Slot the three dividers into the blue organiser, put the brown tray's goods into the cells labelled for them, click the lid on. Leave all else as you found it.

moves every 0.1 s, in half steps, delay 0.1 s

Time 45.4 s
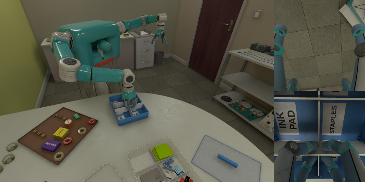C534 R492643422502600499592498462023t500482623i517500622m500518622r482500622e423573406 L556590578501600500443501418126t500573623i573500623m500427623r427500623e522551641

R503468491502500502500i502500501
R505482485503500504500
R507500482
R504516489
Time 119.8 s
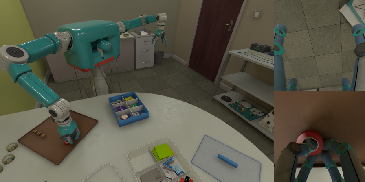C534 R419655369500600500595500530013t500486624i515500625m500512624r486500625e370556397 L556590579501600500443501418126t500573623i573500623m500427623r427500623e522550642

R498500500t500499499m500494499
R498492500m500494499
R500476502m500494499
R502456502t500503499i493500497m500496498r508500497
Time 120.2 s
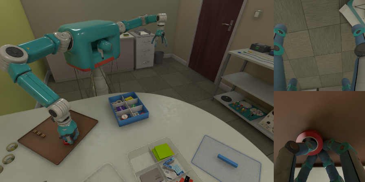C534 R419653369500600500595500530008t500484623i515500624m500506623r486500624e369555397 L556590578501600500443501418126t500573623i573500623m500427623r427500623e522550642

R511438506500504500500t500507497i488500494m500492495r513500494e491464506
R525420514500510500500t500509495i484500492m500490492r516500492
R547416526500516500500t500509495i487500493r513500493
R568422539500518500500i488500494m500493495r511500494
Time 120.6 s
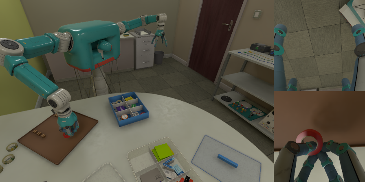C534 R424638372500600499597500524003t500485623i511500622m500502620r489500622e367548398 L556590578501600500443501418126t500573623i573500623m500427623r427500623e522551641

R588444549500518500500
R603472555500518500500
R610492557500518500500m500494496
R610500557500518500500e596512493
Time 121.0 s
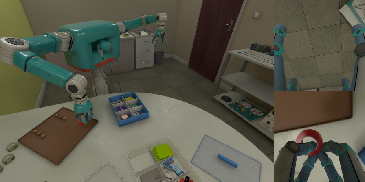C534 R445631383500600499599500510004t500485622i511500622m500502620r489500622e380548396 L556590578501600500443501418126t500573623i573500623m500427623r427500623e522551641

R610500557500518500500
R610500559500518500500
R608500560500518500500
R608500560500518498500
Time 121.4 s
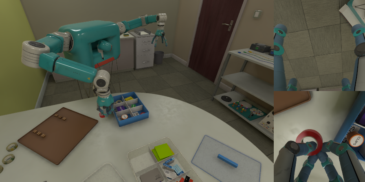C534 R466632394499600500600501498004t500485622i511500622m500502620r489500622e397551396 L556590578501600500443501418126t500573623i573500623m500427623r427500623e522551641

R608500560500518498500
R608500560500518498500e607514540
R606500558500518500500
R601498555500516500500t500509495i489499494m500495497r511499494
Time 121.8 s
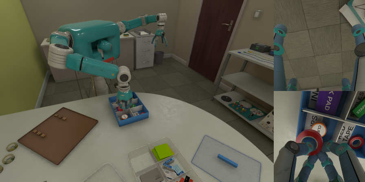C534 R493632408500600500599500483004t500485622i511500622m500502620r489500622e425555406 L556590578501600500443501418126t500573623i573500623m500427623r427500623e522550642

R584500548500514500500
R561498534500510498500
R534498518500506498500
R512496508
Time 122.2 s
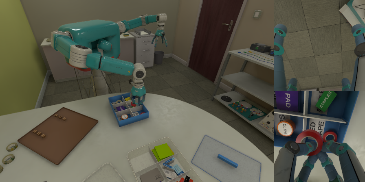C534 R507633416500600500597500475004t500486622i511500622m500503621r489500622e438559415 L556590579501600500443501418126t500573623i573500623m500427623r427500623e522550642

hold
hold
hold
R498512500498496490500i488499494r511499494
R498526500496494480500i488499494r511499494
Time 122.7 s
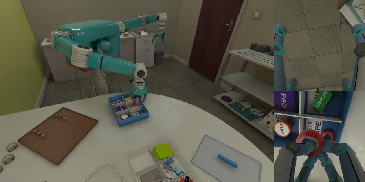C534 R507632416500600500597500475004t500486622i511500622m500503621r489500622e438559415 L556590578501600500443501418126t500573623i573500623m500427623r427500623e522550642

R498536500496492476500i489499494r511499494
R498540502496492478500i489499494m501496498r511499494
R498542502498496486500i489499494m501496498r511499494e488520492
R498540502499498494500i488499494m501496498r511499494e500518502
